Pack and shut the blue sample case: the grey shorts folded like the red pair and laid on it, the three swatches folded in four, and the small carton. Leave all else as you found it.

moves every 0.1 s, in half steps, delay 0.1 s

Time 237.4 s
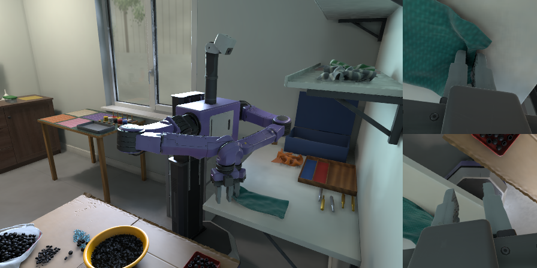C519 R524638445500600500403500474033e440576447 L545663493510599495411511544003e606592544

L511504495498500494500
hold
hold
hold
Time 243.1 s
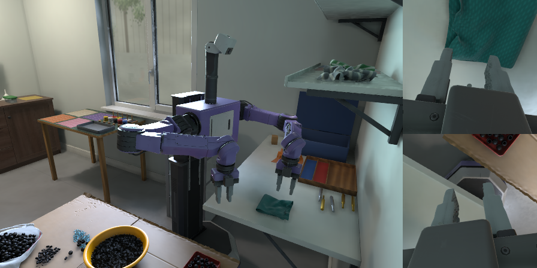C519 R524638445500600500403500474033e440576447 L593644472497600497414499551043e617590556

L431492575497500503500e529496544
L433492572497500503500
L452496551
L476498525501500502503
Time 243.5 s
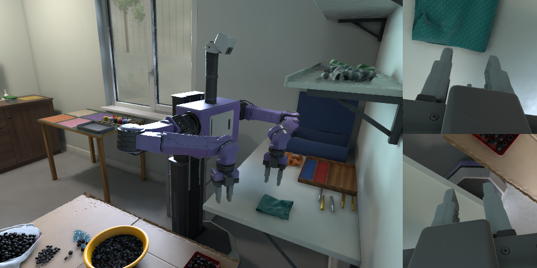C519 R524638445500600500403500474033e440576447 L581641486497600493414501550043e622589564

hold
hold
L500502500501500502500
hold
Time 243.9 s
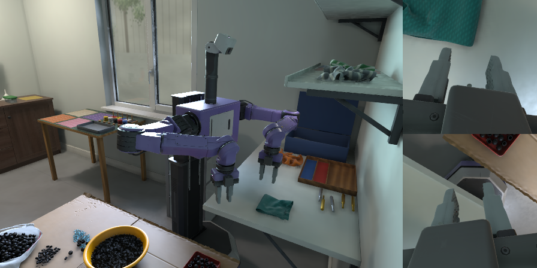C519 R524638445500600500403500474033e440576447 L578640489496600493413500550046e623588565

hold
hold
L489528476492500500500
L481556453484500500500e487550485
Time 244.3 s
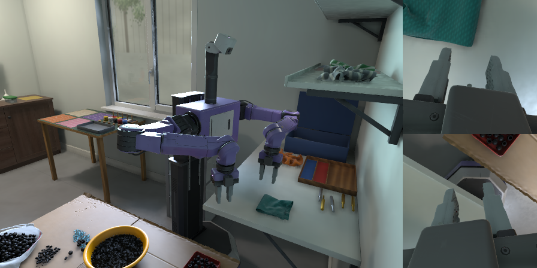C519 R524638445500600500403500474033e440576447 L578640489496600493413500550046e623588565

L472580435476502503500e479568477
L471580433476502503500e476574480
R500500500 L478572452482502501500
L489562476
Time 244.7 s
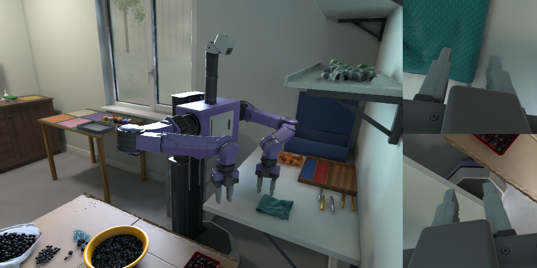C519 R524638445500600500403500474033e440576447 L574653478494598480414505551046e620597562

L498544494
L500526500
L500514500
L500510500498498501489
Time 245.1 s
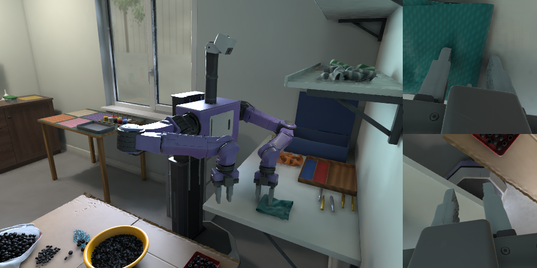C519 R524638445500600500403500474033e440576447 L573660476495597478414507551046e619603561

L504508499498498499500
L507504496496500495483
L511502495496500493500
L512502492496500493490e498506499
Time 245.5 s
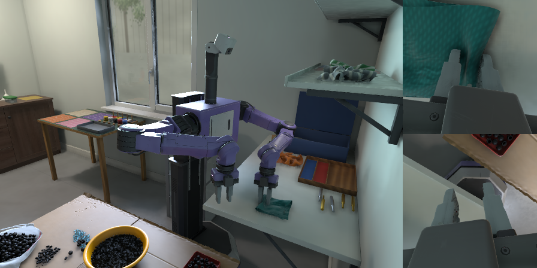C519 R524638445500600500403500474033e440576447 L574662476496597476414509550025e619603561

L514502492496500493500
L514502492496500493493
L512502492496500493493
L511502493496500493495
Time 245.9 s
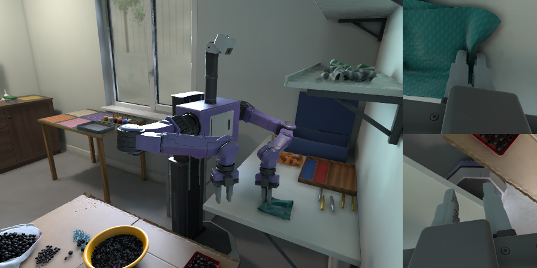C519 R524638445500600500403500474033e440576447 L576662475500597474414514550010e618604561

L509502495496500495495
hold
hold
hold
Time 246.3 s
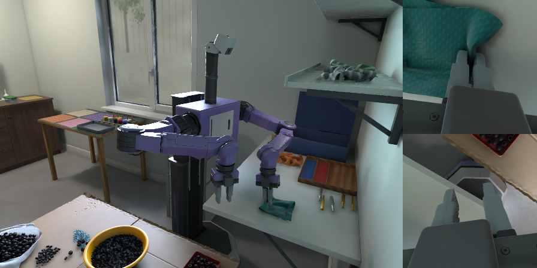C519 R524638445500600500403500474033e440576447 L578662474504596472415518549009e619603561

hold
L517468495499496498500
L535436492499492498500e511464503
L548410499499484498500e517452510
L547410514499478498500e522450521
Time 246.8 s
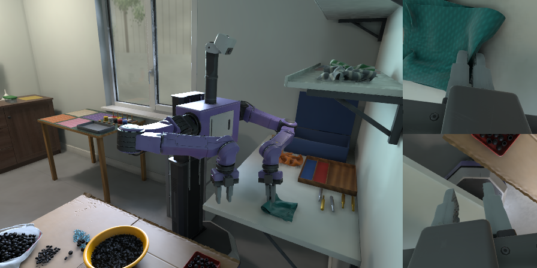C519 R524638445500600500403500474033e440576447 L581655473505596472414519547008e620600561

L546410525499474498500e524446527
L548414530500472500500e523442529
L552426544502470499500e526450543
L558442559502470499500e528456555
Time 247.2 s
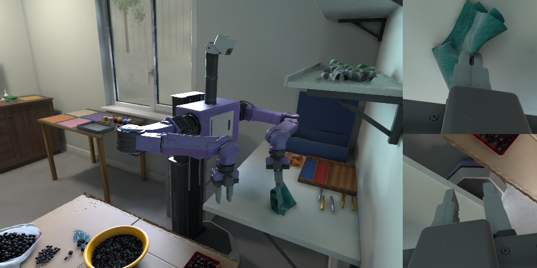C519 R524638445500600500403500474033e440577447 L590639477510596472407519532003e623591565

L561452570502468499500e528462565
L562456574500468500500e529466575
Re500500500 L561456577500468500500e525466576
L561456577502470499500e518466574
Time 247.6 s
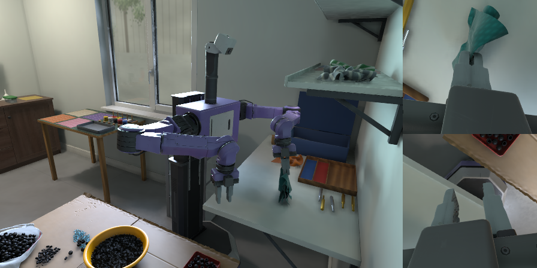C519 R524638445500600500403500474033e440576447 L600630489515595474403519514003e628584576

L561456577502468501500e516470579
L562456574502468501500e511472576
L563464578500470500500e508480583
L566472579501474498500e504484584
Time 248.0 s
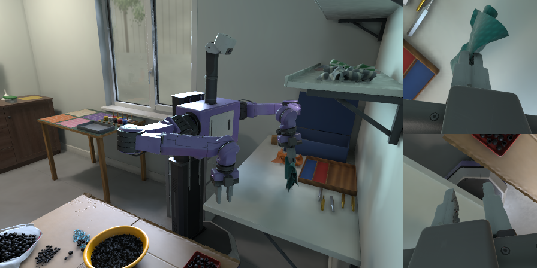C519 R524638445500600500403500474033e440576447 L611622503519596478402519495003e631579590

L567480583501476498500e501494587
L567480583501476498500
L567482583501476498500
L566480581501476498500
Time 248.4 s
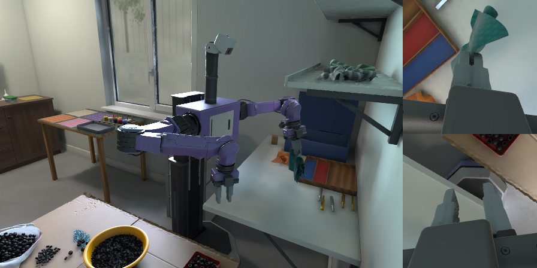C519 R524638445500600500403500474033e440576447 L622618517524595481404520481003e632577606

L566480581501476498500
L566480581501476498500e483508580
L565482584501476498500e479510574
L565480584501476498500e477514568
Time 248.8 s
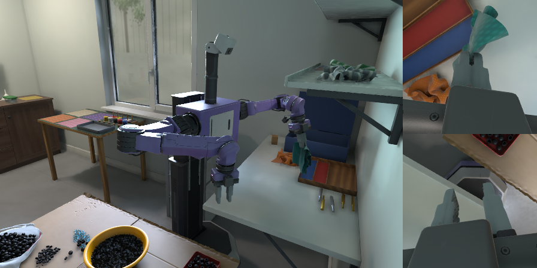C519 R524638445500600500403500474033e440576447 L633615532528595485408521467003e629577620

L566478581499476498500
L566478581499476498500
L564480582499476498500
L564480582501476498500
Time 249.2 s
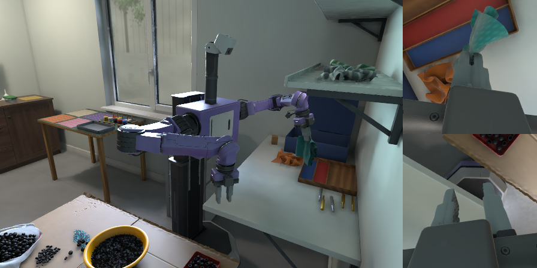C519 R524638445500600500403500474033e440576447 L645611546530595488414522454003e624579633

L564480582501476498500
L564480582501476498500
L564480582501476498500
L566480581501476496500
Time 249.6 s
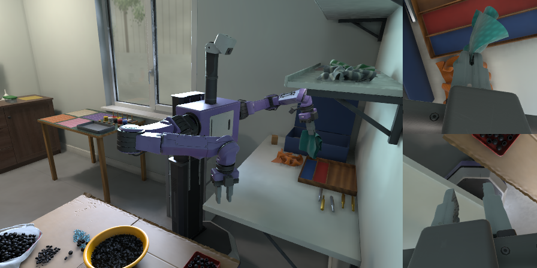C519 R524638445500600500403500474033e440576447 L656607561533594493422523442003e619581642

L570484580501480496500
L576488579501482496500
L580492578501484496500
L581492577503484495500
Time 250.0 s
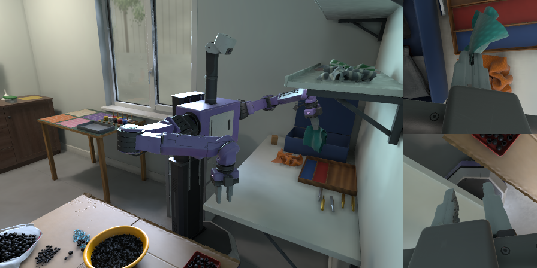C519 R524638445500600500403500474033e440576447 L669605575535594498430525433003e615583647

L581492577503486495500
L581492577503486495500
L581492577503486495500
L581492577503484495500
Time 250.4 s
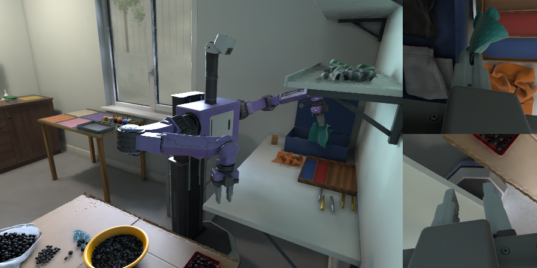C519 R524638445500600500403500474033e440576447 L683604589537593502437527427003e613584649

L581492575503484495500
L581492575501484496500
L581492575503486495500
L581494575502488493500
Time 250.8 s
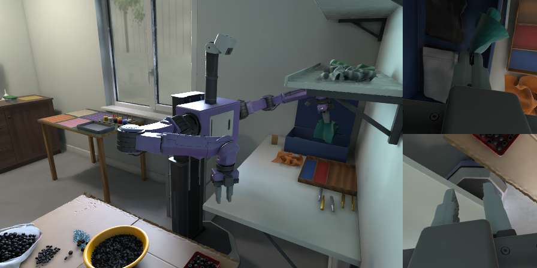C519 R524638445500600500403500474033e440576447 L697602603538592507445529422003e614583648

L578500572504492493500
L575508569504496493500
L574514567506498492500
L569516562506500492500
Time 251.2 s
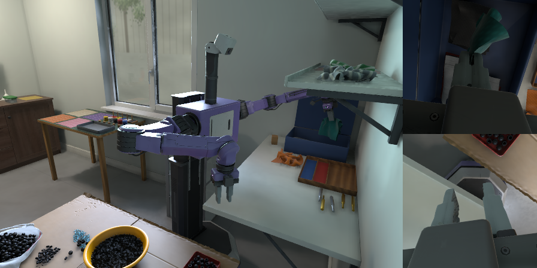C519 R524638445500600500403500474033e440576447 L711603616541591510449532420003e617582645

L549512542
hold
hold
hold
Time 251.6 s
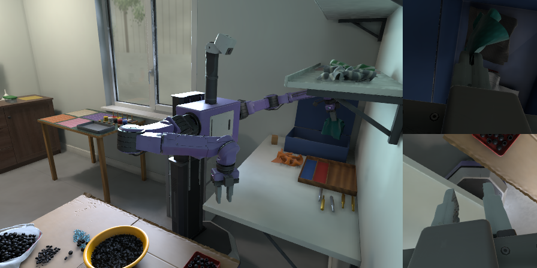C519 R524638445500600500403500474033e440576447 L718605624543589512450535421003e619581642

hold
hold
L501500498
hold
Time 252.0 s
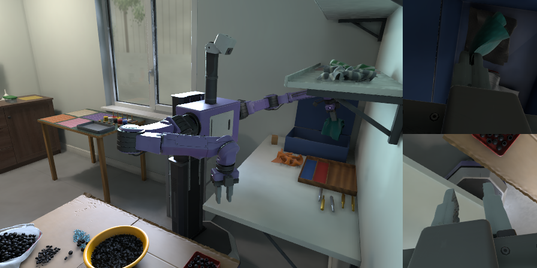C519 R524638445500600500403500474033e440576447 L718605624543589512450535421003e619581642

hold
hold
hold
hold
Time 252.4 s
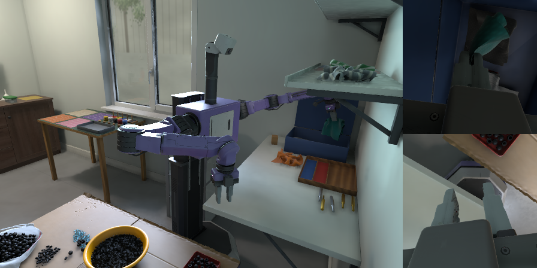C519 R524638445500600500403500474033e440576447 L718605623543589512450535421003e619581642

L525506522501500498500
L545512542503500497500
L545512542503500497500
hold
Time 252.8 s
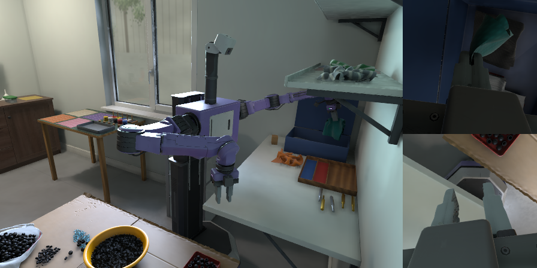C519 R524638445500600500403500474033e440576447 L723606628544589513450537421003e620580640

hold
hold
hold
hold
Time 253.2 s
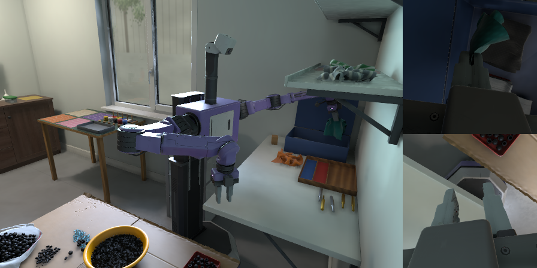C519 R524638445500600500403500474033e440576447 L725607629545588514450537422003e621579639

hold
L501500502
L501500502
hold
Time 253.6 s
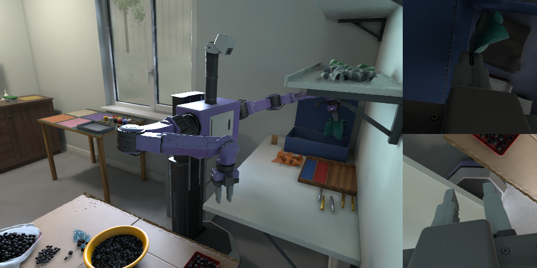C519 R524638445500600500403500474033e440576447 L725607629545588514450537422003e621579639

hold
hold
hold
hold
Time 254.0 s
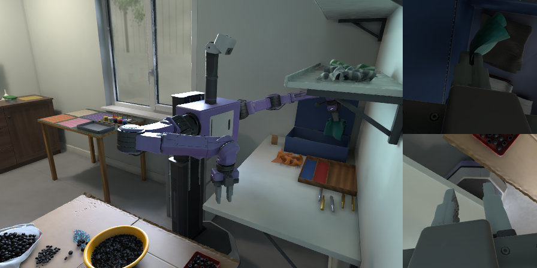C519 R524638445500600500403500474033e440576447 L725607629545588514450537422003e621579639

hold
hold
hold
hold
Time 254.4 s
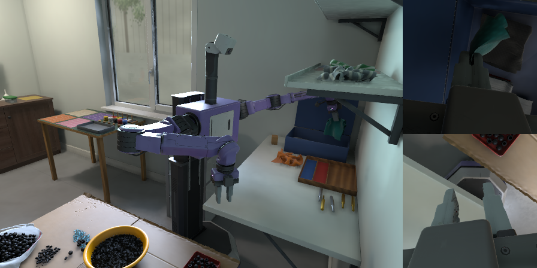C519 R524638445500600500403500474033e440576447 L725607629545588514451537422003e621579639

hold
hold
hold
hold
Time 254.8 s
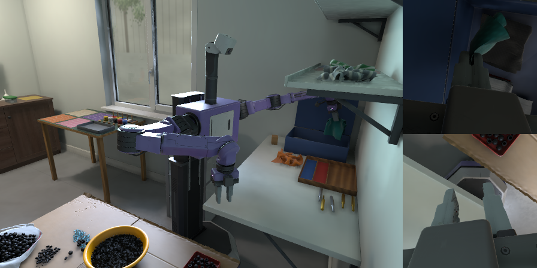C519 R524638445500600500403500474033e440576447 L725607629545588514451537422003e621579639

hold
hold
hold
hold
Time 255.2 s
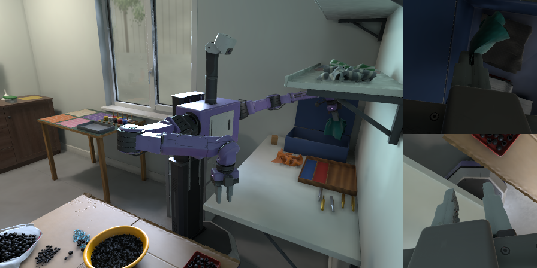C519 R524638445500600500403500474033e440576447 L725607629545588514451537422003e621579639

hold
hold
hold
hold
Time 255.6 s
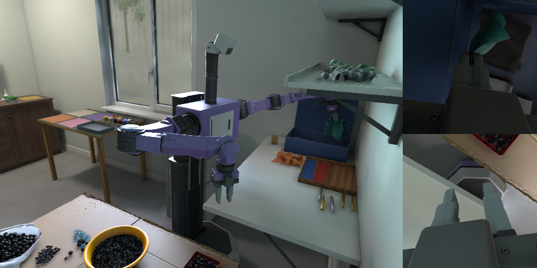C519 R524638445500600500403500474033e440576447 L725607629545588514451537422003e621579639

L510518512501500498500
L521538525503500497500
L529554538505500496500
L531560537505500496500
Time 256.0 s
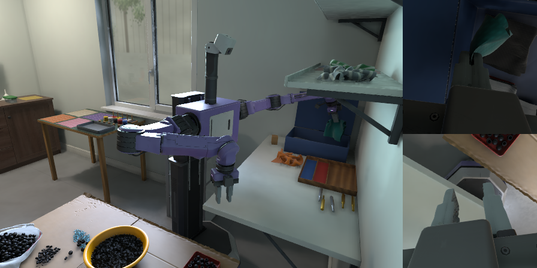C519 R524638445500600500403500474033e440576447 L727611632546588515451539422003e621580638

L526572534508500498500
L518584528510498497500
L507578511506498500500
L493566491501498504500
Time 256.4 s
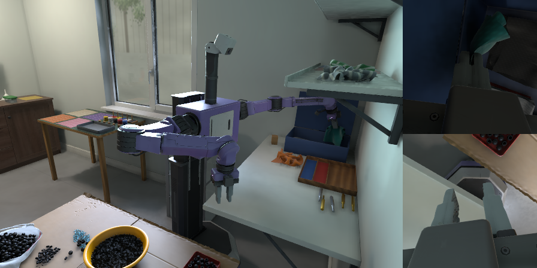C519 R524638445500600500403500474033e440576447 L731624638547586519452543424003e623582636

L480552466496498509500
L470546450493498512500
L462550438487498514500
L462554438485498514500
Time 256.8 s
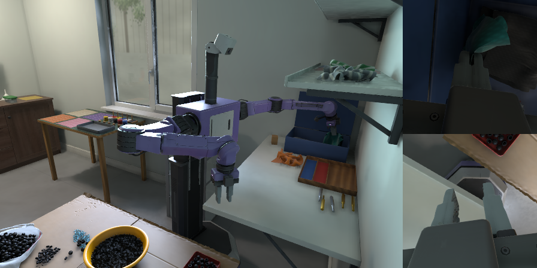C519 R524638445500600500403500474033e440576447 L728634632542589518451539422003e623584636

L471544456489498511500
hold
hold
hold
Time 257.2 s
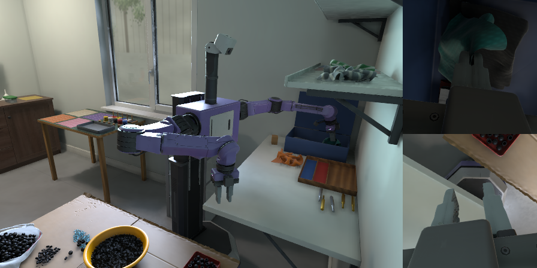C519 R524638445500600500403500474033e440576447 L724640625536592513449531420003e622585637

L500498500
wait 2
L500464500
L499428498
L499398496
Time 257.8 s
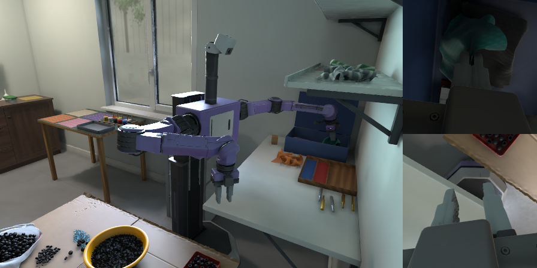C519 R524638445500600500403500474033e440576447 L724639625536592513449531420003e622585637

L495396495
L487402489498500501500e500488500
L479412483
L471418479496500501500
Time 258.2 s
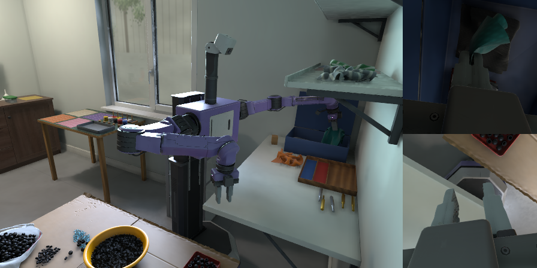C519 R524638445500600500403500474033e440576447 L722619623536592512449530419003e622581637

L469420477
L468420476496500501500
L465426472496500501500
L449448458
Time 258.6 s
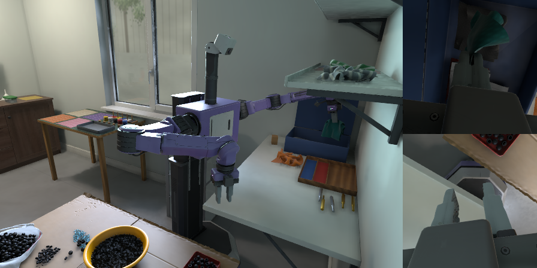C519 R524638445500600500403500474033e440577447 L717605619536593510449528419003e621579638

L431474444497500503500
L418494436495500505500
L413500433496500507500
L412504431496500507500
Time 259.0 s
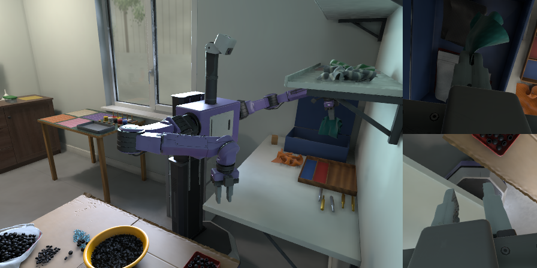C519 R524638445500600500403500474033e440577447 L705600610535593508449526418003e618580642

L412504429496500507500
L412504429
L410502431496500507500
L410502431496500507500
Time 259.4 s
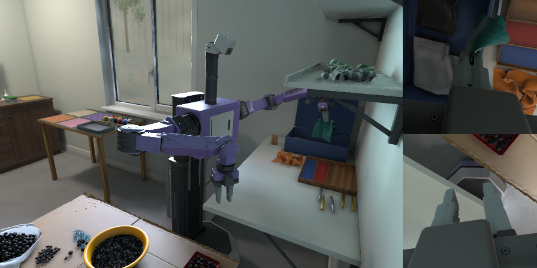C519 R524638445500600500403500474033e440577447 L690600597532594506448523418003e616581646

L410502431496500507500
L412502429496500507500
L412504429495500505500
L416512430
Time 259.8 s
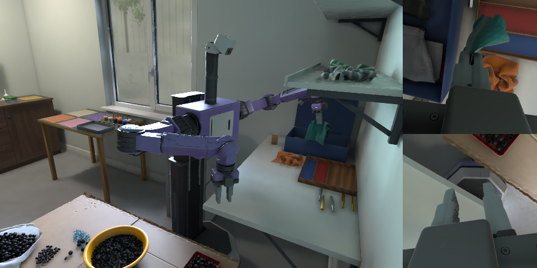C519 R524638445500600500403500474033e440577447 L677600587530595504448520417003e615582647

L419522433501500502500
L424530434
L426532435502500501500
L426532435
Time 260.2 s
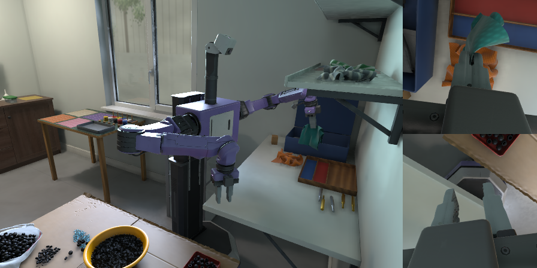C519 R524638445500600500403500474033e440577447 L661604573529596504448519417003e616580645

L426532435502500499500e521490469
L424532436502500499500e523488463
L426532435502500499500e526488458
L426530435502500499500
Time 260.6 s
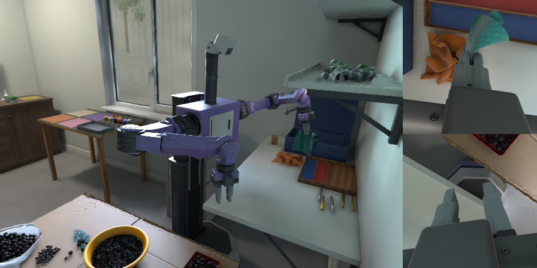C519 R524638445500600500403500474033e440577447 L648609562530595505448521417003e620578640

L426530435502500499500
L427530437502500499500
L427530437502500499500
L427530437502500499500
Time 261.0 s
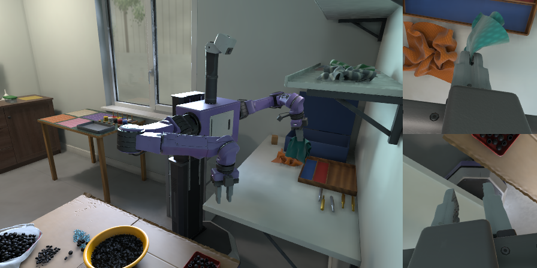C519 R524638445500600500403500474033e440576447 L635615550531595507448523418003e625574631

L429532437504500499500e523480417
L435544439505500496500
L443556443509500493500
L450566445512500492500
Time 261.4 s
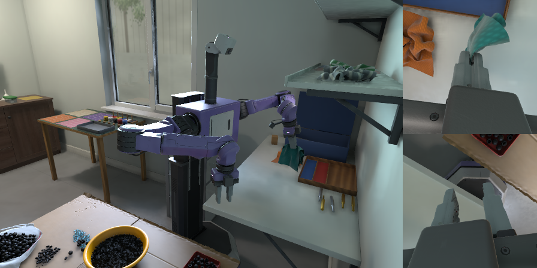C519 R524638445500600500403500474033e440576447 L623621539532594510449526418003e629570616

L452568447512500492500
L454560440511502493500e498502388
L455552434507502496500e493510392
L456544429505500496500e488514395
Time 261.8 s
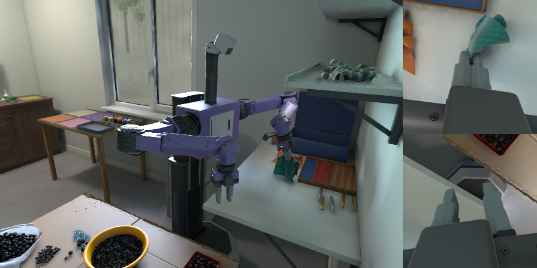C519 R524638445500600500403500474033e440576447 L615633529537591517450535421003e630568597

L457542427503500497500e480512398
L454542423e475518401
L452540418e469524403
L450540416e467530410
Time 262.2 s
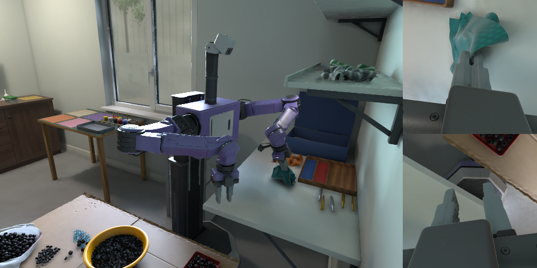C519 R524638445500600500403500474033e440576447 L607641516539590520451538422003e627571577

L453538420e462530415
L468526445
L484512471
hold
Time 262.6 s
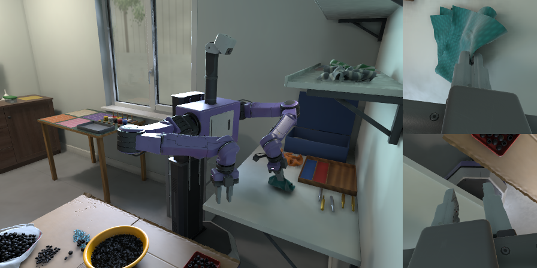C519 R524638445500600500403500474033e440576447 L599647503539590520451538422003e621575562

hold
hold
hold
hold
